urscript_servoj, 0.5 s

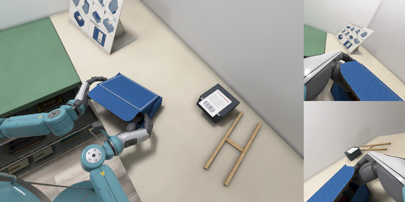R joints 36 15 -70 104 -41 -88 157, 532 -43 87, 84 41 -36, 44 -90 0, 0, tips 13 37 124, 19 52 126, 5 51 124. L joints 18 23 -45 113 -41 -71 145, 540 154 82, 84 -38 -38, -41 -91 1, 77, tips 15 -6 125, 21 -91 124, 4 -104 123. Torso joints 286. Base. Camera 340 -219 644, 41 30 -86, 62 -78 2
servoj([0.6308, 0.2671, -1.2192, 1.8125, -0.7175, -1.5292, 2.7426]) # right
rq_move(255) # right
set_thumb([0.013, 0.037, 0.124]) # right
set_index([0.019, 0.052, 0.126]) # right
set_middle([0.005, 0.051, 0.124]) # right
servoj([0.3217, 0.4058, -0.7776, 1.9785, -0.7166, -1.2434, 2.5328]) # left
rq_move(50) # left
set_thumb([0.015, -0.006, 0.125]) # left
set_index([0.021, -0.091, 0.124]) # left
set_middle([0.004, -0.104, 0.123]) # left
set_torso([0.286])
set_base([0.000, 0.000, 0.0000])

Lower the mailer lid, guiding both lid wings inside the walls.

servoj([0.6285, 0.2723, -1.2199, 1.8073, -0.7027, -1.5202, 2.7403]) # right
set_thumb([0.018, 0.057, 0.117]) # right
set_index([0.020, 0.039, 0.120]) # right
set_middle([0.005, 0.048, 0.123]) # right
servoj([0.2471, 0.5574, -0.7758, 2.1827, -0.6484, -1.2367, 2.5075]) # left
rq_move(61) # left
set_thumb([0.015, -0.004, 0.125]) # left
set_index([0.021, -0.091, 0.126]) # left
set_middle([0.004, -0.092, 0.125]) # left
set_base([0.000, 0.000, -0.0001])
